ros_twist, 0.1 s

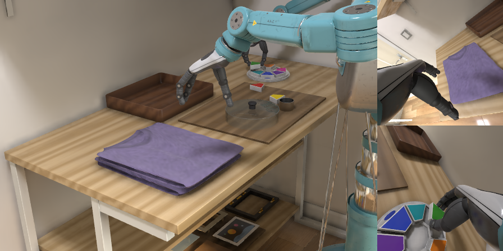R 511 -510 54, 0 0 -100, 99 17 0, 36, tips 14 20 124, 21 71 125, 4 71 126. L 430 390 233, 0 0 -100, -100 0 0, 96, tips 15 12 123, 21 -106 124, 4 -106 125. Base. Camera 55 1531 698, 32 -86 -40, -94 -33 -4

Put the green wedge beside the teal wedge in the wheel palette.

right_twist: {linear: {x: 0.000, y: 0.000, z: 0.000}, angular: {x: 0.00, y: 0.00, z: 0.00}}
right_gripper: {position: 0.021}
right_thumb: {thumb_x: 0.000, thumb_y: 0.000, thumb_z: 0.000}
right_index: {index_x: 0.000, index_y: 0.000, index_z: 0.000}
right_middle: {middle_x: 0.000, middle_y: 0.000, middle_z: 0.000}
left_twist: {linear: {x: 0.000, y: 0.000, z: 0.000}, angular: {x: 0.00, y: 0.00, z: 0.00}}
left_gripper: {position: 0.096}
left_thumb: {thumb_x: 0.000, thumb_y: 0.000, thumb_z: 0.000}
left_index: {index_x: 0.000, index_y: 0.000, index_z: 0.000}
left_middle: {middle_x: 0.000, middle_y: 0.000, middle_z: 0.000}
cmd_vel: {linear: {x: 0.000, y: 0.000}, angular: {z: 0.00}}
